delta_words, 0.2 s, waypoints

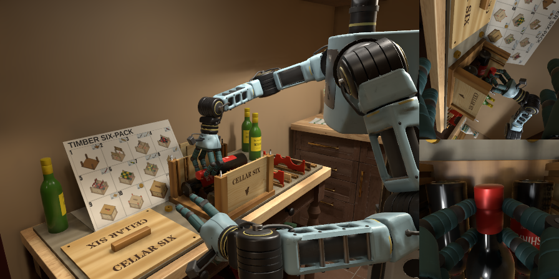R -25 391 982, -11 99 -12, -72 1 70, 20, tips 18 -18 129, 19 19 130, -19 19 131, -19 -18 131. L -25 362 582, -41 32 86, -48 -87 9, 112, tips 19 66 131, 19 -66 131, -19 -66 131, -19 66 131. Base. Camera 533, -1 27 96, 100 3 0

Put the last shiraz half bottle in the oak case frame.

R right 1 down 40 tipaway 1 tipright 1 close 15t500522490i500464479m500461475r500536477 L right 0 tipaway 0 B500500500
